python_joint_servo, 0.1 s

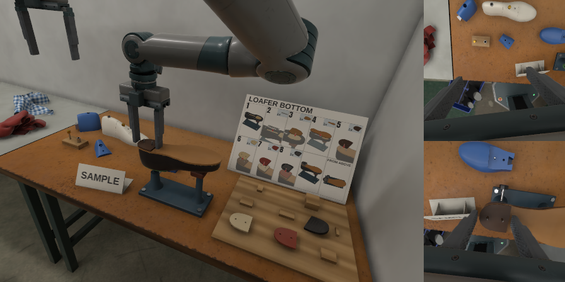R joints 53 38 -86 118 55 -88 92, 446 -155 178, 0 -1 -100, -21 -98 1, 68. L joints 85 41 -91 114 85 -87 73, 547 180 376, 0 0 -100, 0 -100 0, 128. Torso joints 931. Base. Camera -114 -413 521, 87 10 -48, 16 -98 9
right.servo_j([0.922, 0.668, -1.493, 2.067, 0.963, -1.529, 1.606])
right.gripper.move(0.068)
left.servo_j([1.482, 0.707, -1.590, 1.986, 1.476, -1.526, 1.283])
left.gripper.move(0.128)
torso.move(0.931)
base.move(0.000, 0.000, 0.000)

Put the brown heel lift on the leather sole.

right.servo_j([0.951, 0.705, -1.479, 2.132, 0.995, -1.552, 1.578])
right.gripper.move(0.077)
left.servo_j([1.482, 0.707, -1.590, 1.987, 1.476, -1.526, 1.283])
